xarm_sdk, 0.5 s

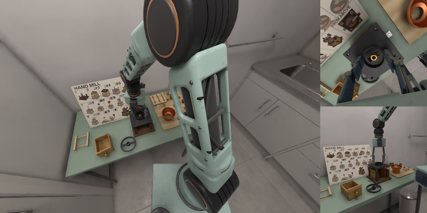R 391 264 143, 1 0 -100, -11 -99 0, 61. Base. Camera -2 136 690, 64 0 -77, 0 -100 0
arm.set_servo_cartesian([391.2, 263.6, 143.1, -179.8, -0.5, -6.1])
arm.set_gripper_position(377)
base.move(0.0, 0.0, 0.0)

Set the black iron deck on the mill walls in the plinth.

arm.set_servo_cartesian([391.3, 263.3, 136.3, -179.7, -0.6, -6.2])
arm.set_gripper_position(317)
base.move(-0.1, 0.1, 0.0)
